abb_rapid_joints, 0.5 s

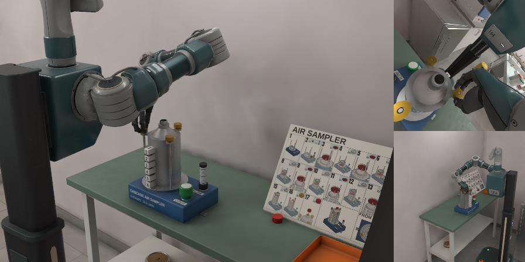R joints 106 14 -112 93 -43 91 57, 391 25 257, 1 0 -100, -98 -21 -1, 19, tips 11 31 123, 24 63 125, 6 66 125, -10 43 56, -22 42 51. Torso joints 723. Base. Camera -692 -896 772, 78 51 -35, 55 -84 -1
MoveAbsJ [106.1,13.5,-111.7,93.5,-42.8,90.5,57.5], vmax, fine, tool0;
g_MoveTo 18.5;
Set_thumb [11.4,31.1,123.4];
Set_index [24.3,63.3,124.5];
Set_middle [6.1,65.8,124.8];
Set_ring [-10.4,42.9,55.6];
Set_little [-22.0,42.0,50.7];
Set_torso [723.0];
Set_base [0.0,0.0,0.0];

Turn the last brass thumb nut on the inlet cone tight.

MoveAbsJ [108.1,22.8,-114.6,99.6,-37.0,71.9,81.0], vmax, fine, tool0;
g_MoveTo 3.6;
Set_thumb [18.9,58.5,112.6];
Set_index [21.8,53.2,121.4];
Set_middle [5.9,51.8,118.8];
Set_ring [-10.6,43.2,55.4];
Set_little [-21.6,41.9,50.7];
Set_base [0.1,0.2,0.0];
